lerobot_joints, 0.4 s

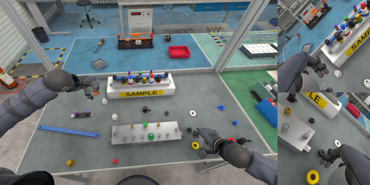R joints 5 68 -51 127 10 -49 61, 367 -254 51, 0 0 -100, 98 21 0, 43, tips 15 18 124, 24 76 126, 6 76 126, -10 40 66, -22 39 59. L joints 22 59 -27 128 39 -80 46, 474 276 212, 0 0 -100, -100 0 0, 30, tips 15 -24 124, 24 -69 126, 6 -69 125, -10 -40 66, -21 -39 60. Torso joints 848. Base. Camera 125 10 694, 62 8 -78, 14 -99 0
{"right_j1.pos": 5.5, "right_j2.pos": 68.3, "right_j3.pos": -51.3, "right_j4.pos": 127.4, "right_j5.pos": 9.8, "right_j6.pos": -49.0, "right_j7.pos": 61.1, "right_grip.pos": 44, "right_thumb_x.pos": 15.0, "right_thumb_y.pos": 18.1, "right_thumb_z.pos": 124.3, "right_index_x.pos": 24.2, "right_index_y.pos": 75.8, "right_index_z.pos": 125.8, "right_middle_x.pos": 6.5, "right_middle_y.pos": 75.6, "right_middle_z.pos": 125.7, "right_ring_x.pos": -10.0, "right_ring_y.pos": 40.1, "right_ring_z.pos": 65.9, "right_little_x.pos": -21.6, "right_little_y.pos": 39.4, "right_little_z.pos": 59.3, "left_j1.pos": 22.1, "left_j2.pos": 59.1, "left_j3.pos": -27.3, "left_j4.pos": 128.0, "left_j5.pos": 39.0, "left_j6.pos": -79.6, "left_j7.pos": 46.4, "left_grip.pos": 31, "left_thumb_x.pos": 15.0, "left_thumb_y.pos": -24.4, "left_thumb_z.pos": 124.2, "left_index_x.pos": 23.8, "left_index_y.pos": -69.3, "left_index_z.pos": 125.6, "left_middle_x.pos": 6.3, "left_middle_y.pos": -69.5, "left_middle_z.pos": 125.0, "left_ring_x.pos": -9.8, "left_ring_y.pos": -39.9, "left_ring_z.pos": 66.2, "left_little_x.pos": -21.0, "left_little_y.pos": -38.9, "left_little_z.pos": 59.5, "t1.pos": 848.5, "forward.pos": 0.0, "left.pos": 0.0, "turn_left.pos": 0.0}

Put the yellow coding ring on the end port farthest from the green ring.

{"right_j1.pos": 5.1, "right_j2.pos": 67.6, "right_j3.pos": -51.4, "right_j4.pos": 126.4, "right_j5.pos": 9.1, "right_j6.pos": -48.5, "right_j7.pos": 61.1, "right_grip.pos": 48, "right_thumb_x.pos": 15.0, "right_thumb_y.pos": 16.1, "right_thumb_z.pos": 124.3, "right_index_x.pos": 24.2, "right_index_y.pos": 77.8, "right_index_z.pos": 124.8, "right_middle_x.pos": 6.5, "right_middle_y.pos": 77.6, "right_middle_z.pos": 124.7, "right_ring_x.pos": -10.0, "right_ring_y.pos": 40.0, "right_ring_z.pos": 65.0, "right_little_x.pos": -20.9, "right_little_y.pos": 39.3, "right_little_z.pos": 58.8, "left_j1.pos": 22.0, "left_j2.pos": 59.0, "left_j3.pos": -27.3, "left_j4.pos": 128.1, "left_j5.pos": 38.9, "left_j6.pos": -79.9, "left_j7.pos": 46.4, "left_grip.pos": 32, "left_thumb_x.pos": 15.5, "left_thumb_y.pos": -24.5, "left_thumb_z.pos": 124.3, "left_index_x.pos": 24.0, "left_index_y.pos": -69.7, "left_index_z.pos": 125.7, "left_middle_x.pos": 6.3, "left_middle_y.pos": -69.3, "left_middle_z.pos": 125.0, "left_ring_x.pos": -9.8, "left_ring_y.pos": -39.8, "left_ring_z.pos": 65.6, "left_little_x.pos": -20.8, "left_little_y.pos": -38.8, "left_little_z.pos": 59.5, "t1.pos": 849.2, "forward.pos": 0.0, "left.pos": 0.0, "turn_left.pos": 0.0}
